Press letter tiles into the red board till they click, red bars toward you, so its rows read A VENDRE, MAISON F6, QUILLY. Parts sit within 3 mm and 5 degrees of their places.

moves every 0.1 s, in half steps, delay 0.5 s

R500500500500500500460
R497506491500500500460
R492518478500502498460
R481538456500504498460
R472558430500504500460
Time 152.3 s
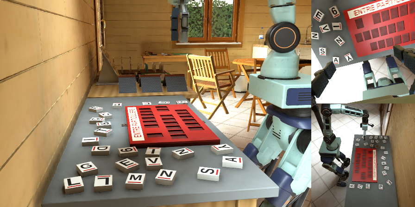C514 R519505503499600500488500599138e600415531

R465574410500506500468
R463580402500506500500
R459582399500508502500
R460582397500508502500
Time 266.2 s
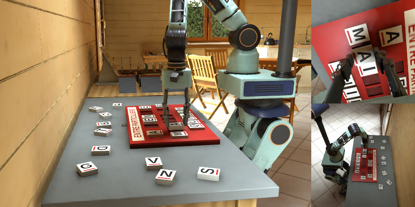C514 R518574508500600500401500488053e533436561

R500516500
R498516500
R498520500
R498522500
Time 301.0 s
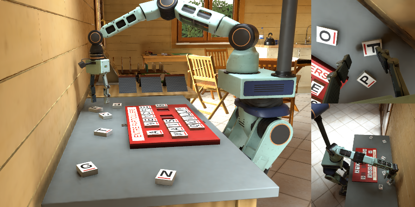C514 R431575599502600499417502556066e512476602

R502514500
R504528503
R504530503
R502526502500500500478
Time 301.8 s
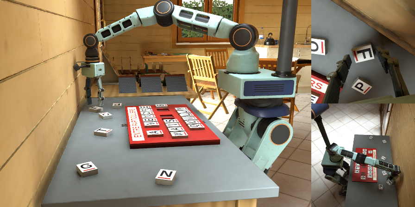C514 R428579600500600500419500559066e511479601

hold
hold
hold
R500480500
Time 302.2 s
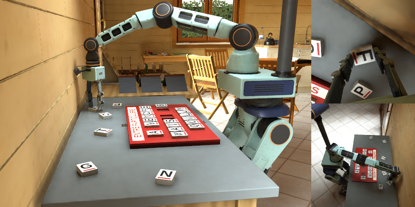C514 R429582600500600500419500559053e511480601

R502460498e511478508
R519450497500496500500
R540460493498490500500
R573470487498480500500
R607482483500472498500
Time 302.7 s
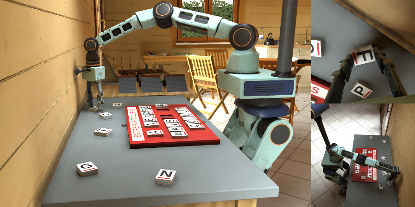C514 R429581600500600500419500559053e511479602

R628490480500466498500
R632496479498464498500
R634500479498464498500e571434521
R638500478499462496500
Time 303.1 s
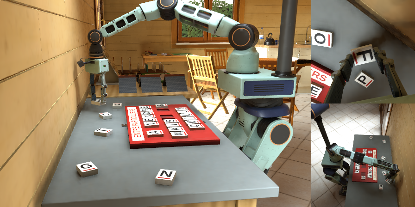C514 R437572599499600500415499552053e518467606

R636500478499464496500
R634502475498464498500
R628502478498464498500
R617502480499466496500
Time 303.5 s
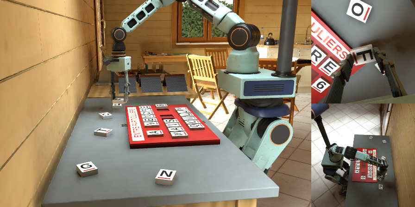C514 R466571594498600501404498528053e535447611

R584506487501476496500
R555510490500486498500e518490499
R523516494498494498500e501504508
R508520499e487510506
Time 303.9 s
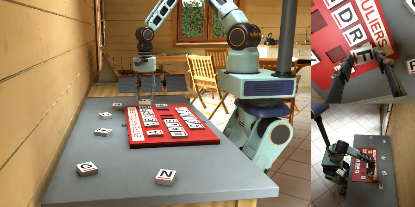C514 R495571588498600500400498500053e550434609

R498514500e489506504
Re496502501
hold
hold
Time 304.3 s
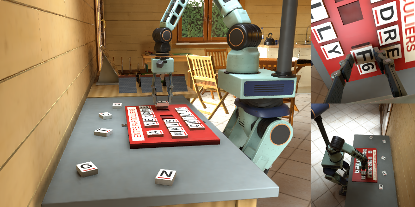C514 R508573586500600500401500488053e554431608

R500508500
R500516502
R498518502
R500516500
R500516500
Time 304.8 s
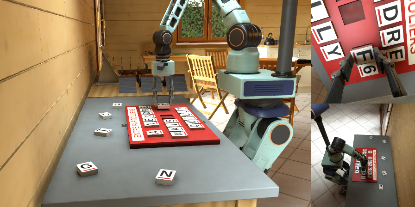C514 R508575586500600500401500488053e553432608

R500516500
R500516500
R500520500500500500500
hold
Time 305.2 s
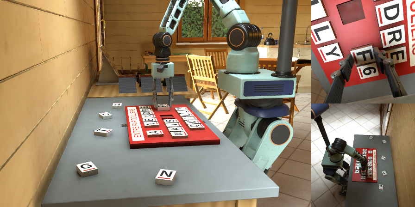C514 R508578586500600500401500488053e550434609

R500518500
R500508500
R500500500
R500496500
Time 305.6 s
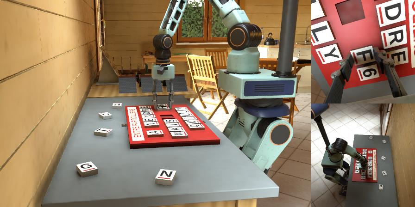C514 R508579586500600500401500488053e548435608

hold
hold
R500500500500500500500
hold
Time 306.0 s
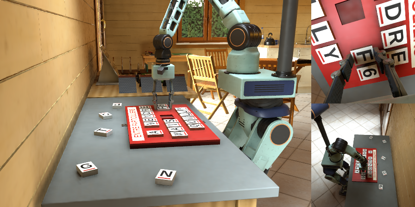C514 R508579586500600500401500488053e549434608

hold
hold
R500500500500500500513
hold
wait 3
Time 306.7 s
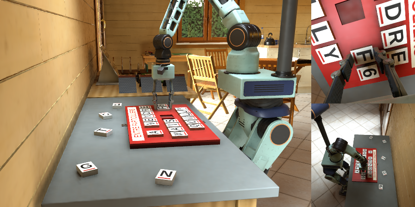C514 R508579586500600500401500488053e549434608

R500488500
R498476500
R486474498500508500500
R467480492500516500500
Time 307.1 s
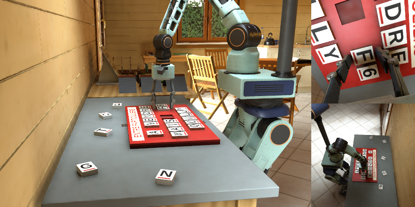C514 R508579586500600500401500488066e549434608

R434490484500534498500
R401494476500550500500
R379496472500562500500
R373498471500566500500
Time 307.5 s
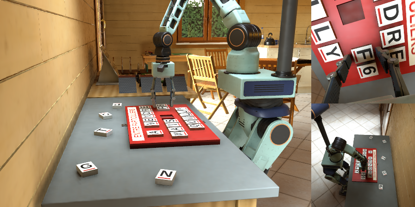C514 R507575586499600500400499490066e552432607

R370500468500568502500e428550471
R370502468502568502500e429556467
R373504471502566502500
R379506472502562502500
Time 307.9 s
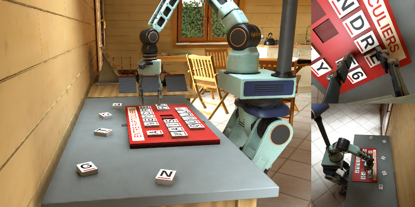C514 R487573581500600500403500525066e541438604

R410510480502546502500
R440514485501530504500
R470510495501514504500
hold
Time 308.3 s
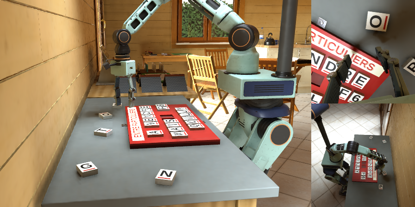C514 R458573575501600500429501570066e524451597

R498500500500500502500
hold
hold
R500510500
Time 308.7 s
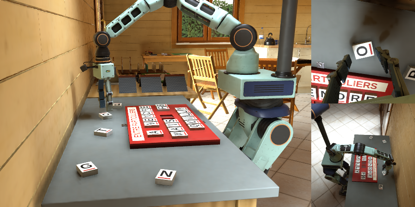C514 R444576572501600500449500586066e516460590

R500524500500502500500
R500530498
R500526498500500500478
R500516500
R500506502
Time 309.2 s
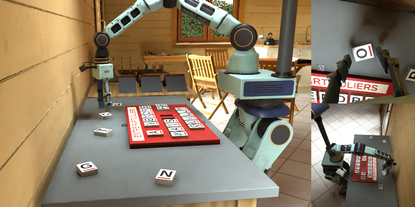C514 R444576572500600500449500586066e516460590

R500502502
hold
hold
R500480502
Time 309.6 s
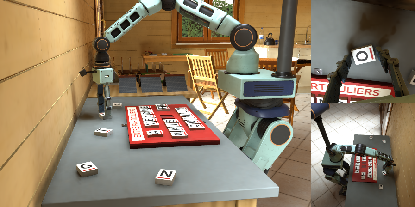C514 R444582571500600500449500586058e514463590

R504460501500502500500
R517452495500514500500
R535462488500528500500
R563472479500552500500
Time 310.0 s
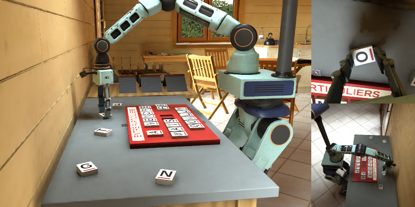C514 R444582571500600500449500586053e514463590

R593482470500574500500
R608488465500588498500e553428463
R615494462500594498500
R615498462500596498500
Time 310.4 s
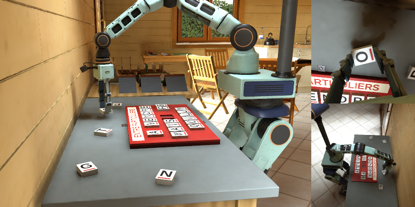C514 R446574571500600500456500590053e519455589

R615500462500596498500
R615500462498594498500
R617502462498596498500
R612500463500592498500
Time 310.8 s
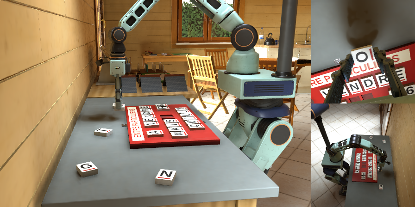C514 R467571564499600500512500599053e531439580

R599502467500582498500
R573504477500562498500
R545506486500538498500
R521514494500518498500
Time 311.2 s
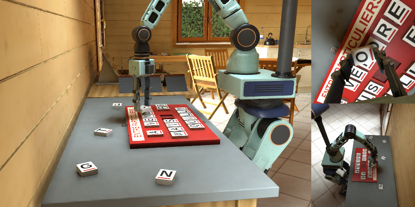C514 R492571555499600500575501566053e544428568

R505520497
R500514500
hold
R500500500
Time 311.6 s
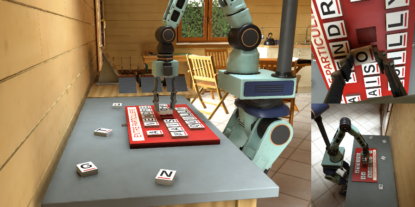C514 R512572548499600500599501515053e552424560

hold
R500502500
R500510500
R500518500
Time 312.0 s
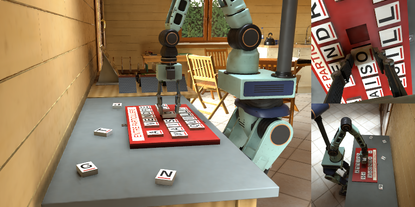C514 R513574548500600500599500513053e550425559

R498522500
R498518500
R500516500
R500516500
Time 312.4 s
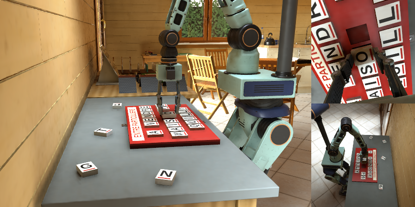C514 R513575548500600500599500513053e549425559

R500520500
R498522500
hold
R498520500
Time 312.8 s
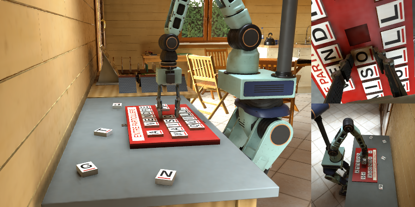C514 R513579548500600500599500513053e545428558

R498510500
R500500500
R500498500
hold
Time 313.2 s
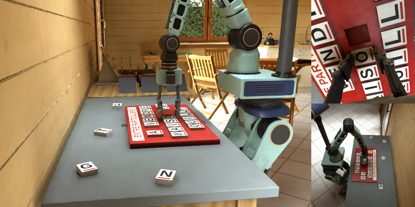C514 R513579548500600500599500513053e545428558

hold
R498498500500500500513
hold
hold
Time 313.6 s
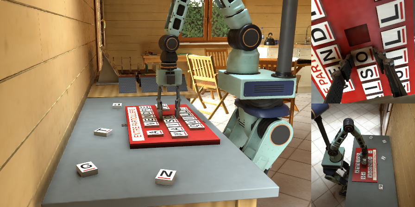C514 R513579548500600500599500513053e546428558

hold
R502494500
R500482500
R500476490500498500500
R499480473500494500500e514492502
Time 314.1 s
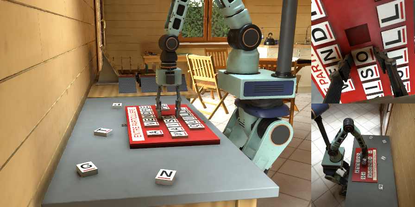C514 R512579548500600500599500513066e546428558

R498486445500484500500e506498489
R494492411500476500500e500506465
R494496385500468498500e495514450
R492498375500466500500e490518445
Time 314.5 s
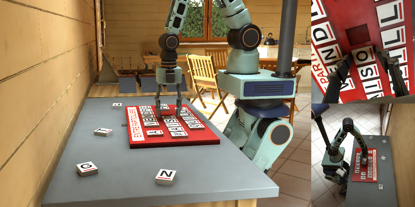C514 R512575547499600500599500514066e549426558

R493498371498464500500e488522445
R493500369498464500500e484528444
R493502369498464500500
R491500370498464500500
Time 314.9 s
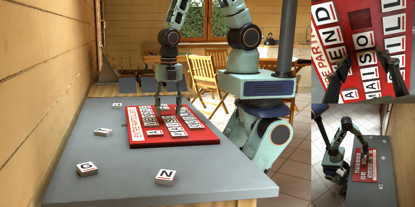C514 R511573529500600500595500530066e549427552

R491500366498462502500
R491500366498464502500
R493500371500464500500
R493500371498464500500
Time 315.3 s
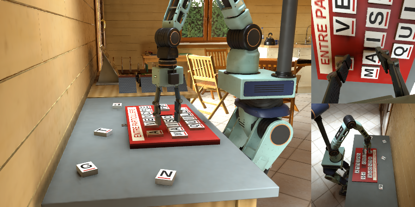C514 R510573504500600501586500552066e546433539

R493502367498464502500
R493502369498464502500e487574439
R493504369498464502500e487586437
R490506376498466502500
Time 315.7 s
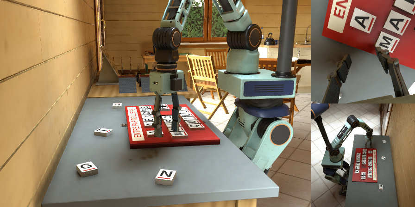C514 R508573475500600501568499574066e542443525

R494510397498472502500
R496512432498482502500
R495510462496490501500
R497504485
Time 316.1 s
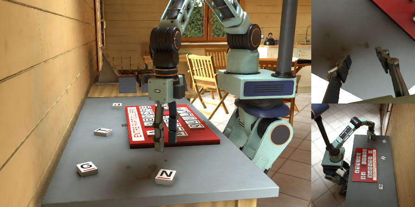C514 R506573446500600501545499589066e539460511

hold
hold
hold
hold
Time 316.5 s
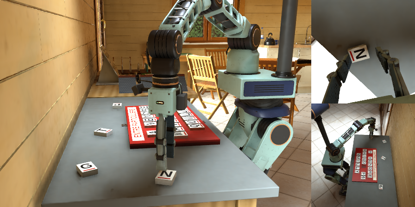C514 R505576426500600501527499596066e540476501

hold
R498500498
hold
hold
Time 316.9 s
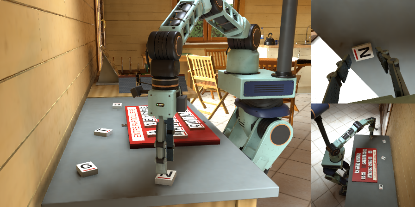C514 R505576426500600500527500596066e540476501

hold
R502514502
R502528502
R502532500
R500526498500502500478
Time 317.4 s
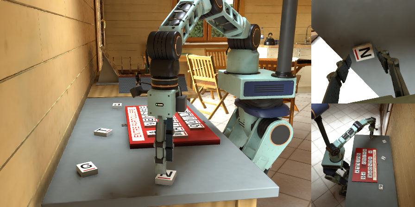C514 R505576426500600500527500596066e540476501

R500516500
hold
R500500500
hold
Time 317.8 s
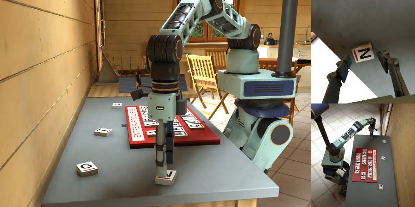C514 R505579426500600500527500596066e540478500

hold
hold
hold
hold
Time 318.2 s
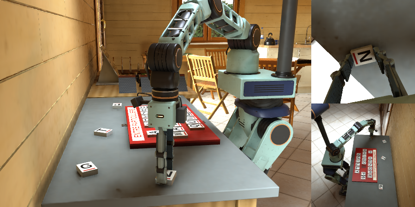C514 R505582426500600500528500596053e540479500

hold
R502500500
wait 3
R500480500
R499458504500498500500
